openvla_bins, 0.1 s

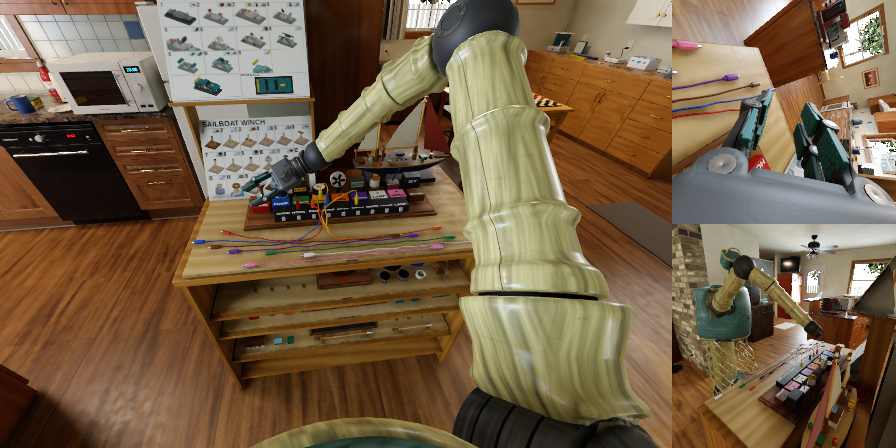R -250 -88 828, -86 50 7, -50 -87 -2, 40. Base. Head -29 39. Camera 619, 0 -77 -64

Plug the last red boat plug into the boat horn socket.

125 130 128 119 139 133 98 128 128 128 128 128
